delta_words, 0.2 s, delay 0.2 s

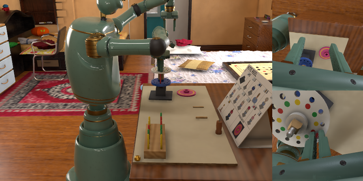R 129 530 1753, 1 100 0, 66 0 -75, 7. L 217 356 2110, 1 100 0, 98 -1 -18, 52. Base. Camera 730, -1 35 94, 100 3 0

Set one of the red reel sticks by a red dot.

R up 6 tipaway 0 open 15 L right 0
